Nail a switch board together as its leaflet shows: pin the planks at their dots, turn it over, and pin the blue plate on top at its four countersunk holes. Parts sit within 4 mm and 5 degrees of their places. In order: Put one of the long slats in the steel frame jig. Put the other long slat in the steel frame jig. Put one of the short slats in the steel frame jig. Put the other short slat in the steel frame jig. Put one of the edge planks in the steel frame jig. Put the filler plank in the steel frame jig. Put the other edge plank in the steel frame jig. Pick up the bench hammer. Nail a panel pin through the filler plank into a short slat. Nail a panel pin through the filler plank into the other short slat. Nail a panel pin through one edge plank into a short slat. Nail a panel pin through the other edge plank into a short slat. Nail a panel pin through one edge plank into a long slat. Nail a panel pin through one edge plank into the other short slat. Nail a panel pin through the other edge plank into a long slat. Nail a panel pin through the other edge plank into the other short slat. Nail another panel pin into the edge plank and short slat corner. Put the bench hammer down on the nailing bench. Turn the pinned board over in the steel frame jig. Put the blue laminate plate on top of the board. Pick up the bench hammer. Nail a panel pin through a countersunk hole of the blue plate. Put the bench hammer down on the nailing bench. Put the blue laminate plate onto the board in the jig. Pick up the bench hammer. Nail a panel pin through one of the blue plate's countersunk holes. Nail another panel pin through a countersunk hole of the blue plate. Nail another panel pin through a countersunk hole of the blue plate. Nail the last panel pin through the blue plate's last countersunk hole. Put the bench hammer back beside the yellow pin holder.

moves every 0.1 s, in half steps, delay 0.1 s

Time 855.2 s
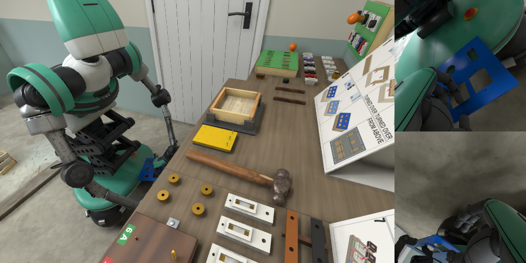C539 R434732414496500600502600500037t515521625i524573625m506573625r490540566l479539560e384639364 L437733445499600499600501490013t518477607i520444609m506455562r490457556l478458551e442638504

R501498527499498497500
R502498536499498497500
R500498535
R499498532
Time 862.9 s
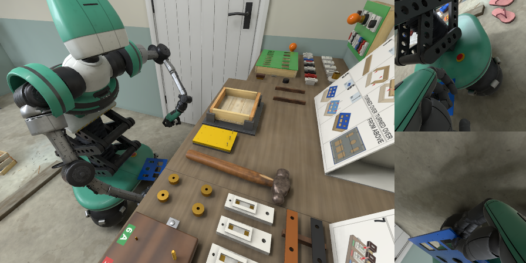C539 R434732424495501600504600499000t515541624i523553625m506552626r490543555l478542550e384640366 L453692504500600500596500529028t517483607i516424608m506457574r490460566l479461559e440589557

R501476498
R500474500
R498474499
R497474501
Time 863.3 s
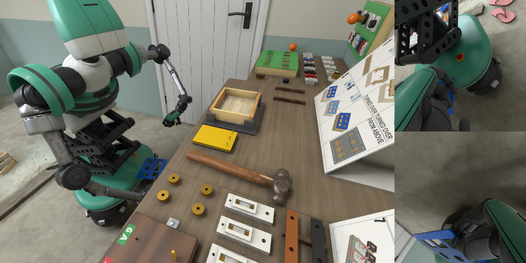C539 R434728424495501600504600499000t515541624i523553625m506552626r490543555l478542550e382638360 L453692504500600500596500529028t517483607i516424608m506457574r490460566l479461559e441589557

R500480500
R500488500
hold
hold
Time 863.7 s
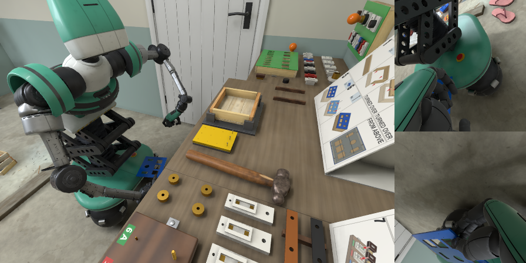C539 R434724424495501600504600499000t515541624i523553625m506552626r490543555l478542550e381636357 L453692504500600500596500529028t517483607i516424608m506457574r490460566l479461559e441589557

hold
R517494501t507538479
R534486502
R560474502501498498500
R574466500498496499500
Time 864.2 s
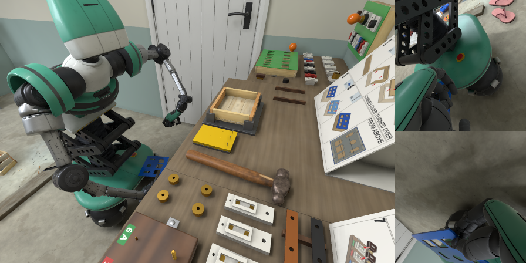C539 R438723424494501600504600499000t515541624i523553625m506552626r490543555l478542550e383636357 L453692504500600500596500529028t517483607i516424608m506457574r490460566l479461559e441589557

R576452490489494495500
R562446477480492491500e536460463
R539448467475490487500e522450444
R518452464473488486500
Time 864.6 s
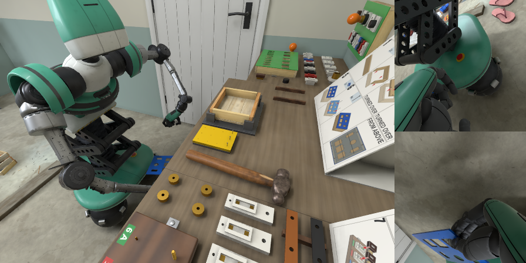C539 R452714421490511599508599490000t515541624i523553625m506552626r490543555l478542550e391632355 L453692504500600500596500529028t517483607i516424608m506457574r490460566l479461559e441589557

R505454463473488486500
R508452462471490485500
R508454462471490487500
R507456464471488487500
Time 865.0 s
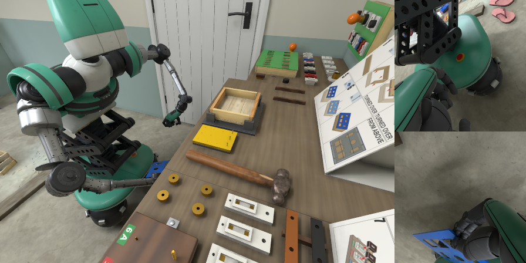C539 R454705414485532594520594471000t515541624i523553625m506552626r490543555l478542550e392621344 L453692504500600500596500529028t517483607i516424608m506457574r490460566l479461559e441589557

R507456464471488487500
R507454464471488487500
R507454464471488487500
R504456465471488487500
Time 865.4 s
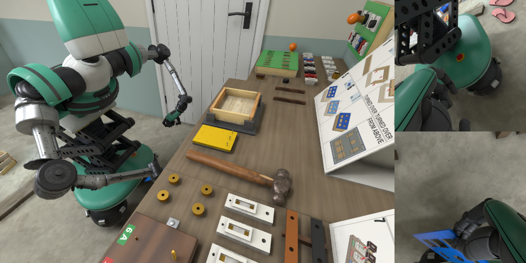C539 R455697406482552583531583454000t515541624i523553625m506552626r490543555l478542550e393612336 L453692504500600500596500529028t517483607i516424608m506457574r490460566l479461559e441589557

R506456466471488487500e503458479
R506454466473488488500e504460482
R506454466473488488500e503462484
R504458465471488487500
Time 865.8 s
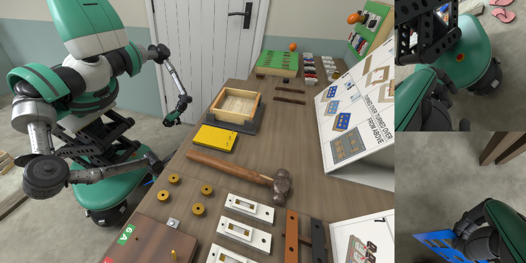C539 R457689398481570569542569441000t515541624i523553625m506552626r490543555l478542550e393603332 L453692504500600500596500529028t517483607i516424608m506457574r490460566l479461559e440589557

R506456466471488485500
R505456467471488485500
R505456467471488487500
R505458467471488487500
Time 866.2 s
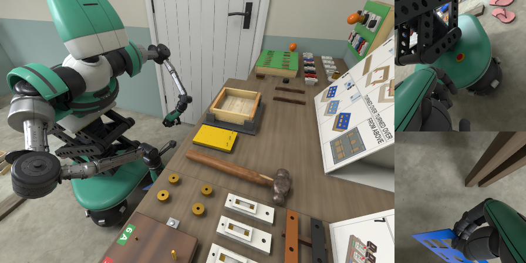C539 R458680390484584552553551432000t515541624i523553625m506552626r490543555l478542550e393597329 L453692504500600500596500529028t517483607i516424608m506457574r490460566l479461559e440589557

R506458466471488487500
R504458465471490487500
R504458467471490487500e501472492
R505458467471488487500
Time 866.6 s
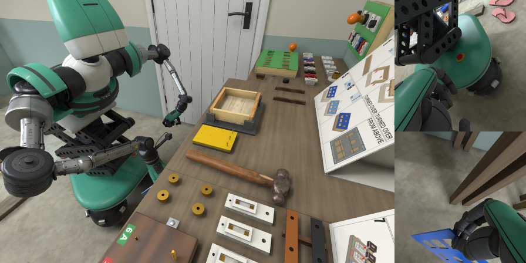C539 R459672383489594532562531428000t515541624i523553625m506552626r490543555l478542550e392593327 L453692504500600500596500529028t517483607i516424608m506457574r490460566l479461559e440589557

R505458467471488487500
R504456467471488487500
R500444465473488488500
R500430465476486490500
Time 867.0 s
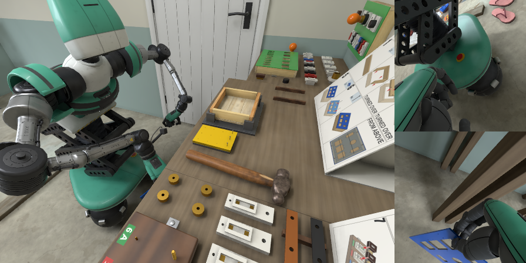C539 R460664375497599511570510429000t515541624i523553625m506552626r490543555l478542550e391588326 L453692504500600500596500529028t517483607i516424608m506457574r490460566l479461559e441589557

R497412468485486494500e466456483
R492402473494486499500e458450482
R491396476499486502500e453452484
R491398476501486503500e453458488
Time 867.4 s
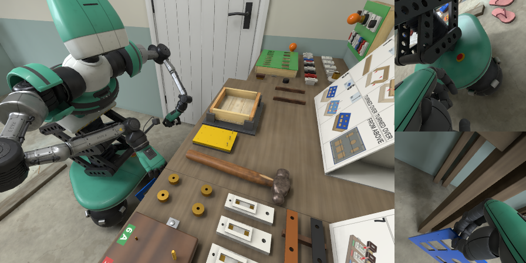C539 R459646368500600502577501436000t515541624i523553625m506552626r490543555l478542550e385580322 L453692504500600500596500529028t517483607i516424608m506457574r490460566l479461559e441589557

R493396477501486503500e452460490
R492394479501486503500e455464493
R490394478503486503500e458468497
R490396478502486505500e462470497
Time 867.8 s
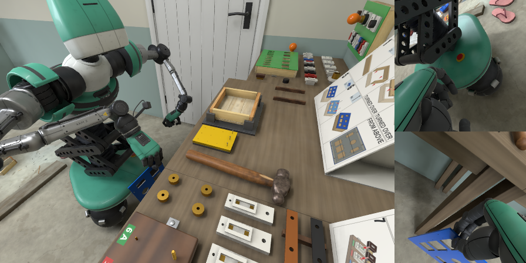C539 R457625364498600502583503444000t515541624i523553625m506552626r490543555l478542550e374572320 L453692504500600500596500529028t517483607i516424608m506457574r490460566l479461559e440589557

R491396476502486505500e468472499
R493396477501488503500e475472502
R493398477501488503500t506537479m499482489
R492400479501488503500
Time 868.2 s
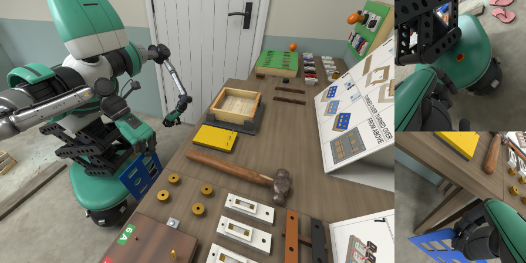C539 R455604360496600503587505452000t515541624i523553625m506552626r490543555l478542550e367566319 L453692504500600500596500529028t517483607i516424608m506457574r490460566l479461559e441589557

R491414481503488503500
R494426484501490503500
R495442487501492503500
R497458492
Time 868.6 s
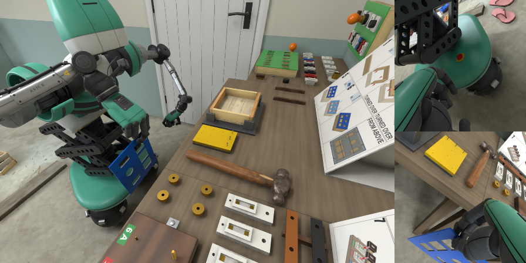C539 R453587356494600504591507459000t515541624i523553625m506552626r490543555l478542550e365563320 L453692504500600500596500529028t517483607i516424608m506457574r490460566l479461559e440590557

R498476495500498500500
hold
hold
hold
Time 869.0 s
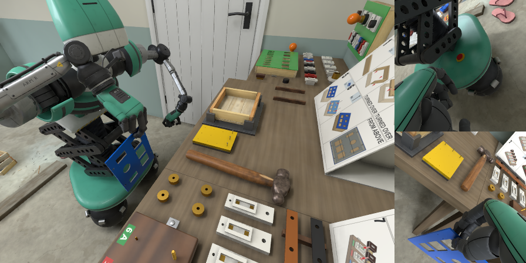C539 R453583355493600504592508461000t515541624i523553625m506552626r490543555l478542550e365561320 L453692504500600500596500529028t517483607i516424608m506457574r490460566l479461559e440590557

R502482501499498497500
R504460502496496494500
R507432503494492489500
R509416504494490484500e504474506
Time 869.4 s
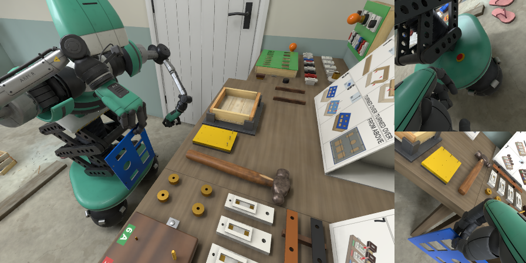C539 R453578355496600503592505462000t515541624i523553625m506552626r490543555l478542550e365561320 L453692504500600500596500529028t517483607i516424608m506457574r490460566l479461559e440589557

R509406504495490482500
R510404502495490482500
R512402503493488482500
R513404506494488480500
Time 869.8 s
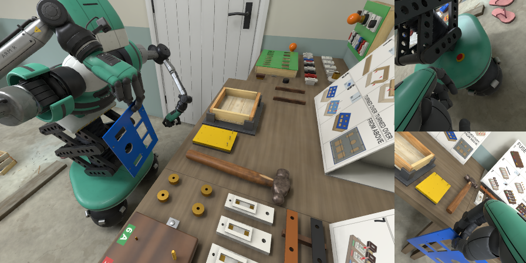C539 R456559356508600499595492469000t515541624i523553625m506552626r490543555l478542550e367556321 L453692504500600500596500529028t517483607i516424608m506457574r490460566l479461559e440589557

R517412512493490477500e509474508
R523426521494490473500
R532450531493490471500
R537476540495492467500
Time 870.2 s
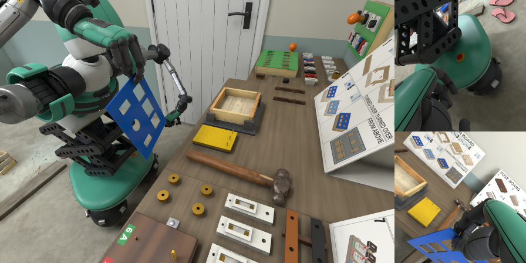C539 R461543359525597495594475477000t515541624i523553625m506552626r490543555l478542550e370551323 L453692504500600500596500529028t517483607i516424608m506457574r490460566l479461559e440589557

R541494546495492467500
R542500549495492467500
R542504549495494467500
R543504547496494465500e512508499
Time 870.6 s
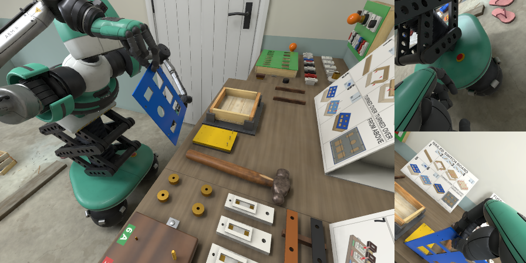C539 R470541368546589493587454484000t515541624i523553625m506552626r490543555l478542550e372551323 L453692504500600500596500529028t517483607i516424608m506457574r490460566l479461559e440589557

R543504547496494465500e515506500
R543504547497494466500e521504503
R544506550497492468500
R544506550495492467500
